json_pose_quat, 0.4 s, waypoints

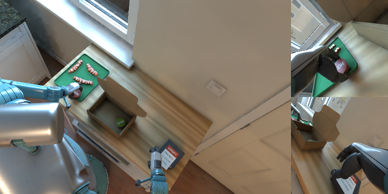R 389 -242 143, 15 30 -94, 76 58 30, 40, tips 15 19 124, 21 74 125, 4 74 125. L 317 325 25, 8 2 -100, -96 -27 -9, 45, tips 15 -16 124, 21 -76 125, 4 -77 124. Base. Camera 111 -280 1318, 36 23 -90, 75 -65 13
{"right": {"position": [0.389, -0.242, 0.143], "rotation": [0.001, 0.428, 0.888, 0.169], "gripper": 0.040, "thumb": [0.015, 0.019, 0.124], "index": [0.021, 0.074, 0.125], "middle": [0.004, 0.074, 0.125]}, "left": {"position": [0.317, 0.325, 0.025], "rotation": [0.035, -0.795, 0.605, -0.026], "gripper": 0.045, "thumb": [0.015, -0.016, 0.124], "index": [0.021, -0.076, 0.125], "middle": [0.004, -0.077, 0.124]}, "base": [0.000, 0.000, 0.000]}

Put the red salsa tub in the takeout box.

{"left": {"position": [0.317, 0.326, 0.029], "gripper": 0.027, "thumb": [0.016, -0.032, 0.121], "index": [0.020, -0.063, 0.123], "middle": [0.004, -0.070, 0.123]}}
